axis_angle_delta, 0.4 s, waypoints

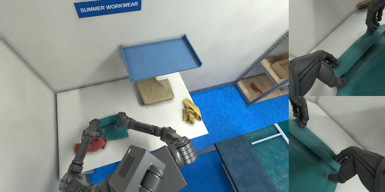R 507 -33 27, 4 6 -100, 100 -5 4, 43, tips 13 12 104, 18 67 105, 3 67 105, -10 67 102, -23 69 92. L 537 144 27, 2 -8 -100, -97 26 -4, 42, tips 13 -12 104, 18 -67 106, 3 -67 105, -11 -67 102, -23 -69 92. Base. Camera 88 32 1214, 39 -25 -88, -45 -89 6

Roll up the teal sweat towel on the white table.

right position: 0.6 -0.1 3.0; rotation: 0.05 1.00 0.02 3.3; gripper: 4.2; thumb: 0.0 0.0 0.0; middle: 0.0 0.0 0.1; little: 0.0 0.0 0.0
left position: 0.7 -0.1 3.0; rotation: 0.28 0.96 -0.01 3.5; gripper: 4.2; thumb: 0.0 -0.1 0.0; index: 0.0 0.0 0.0; middle: 0.0 0.0 0.0; ring: 0.0 0.0 0.0; little: 0.0 0.0 0.0
base: 0.0 0.0 0.0
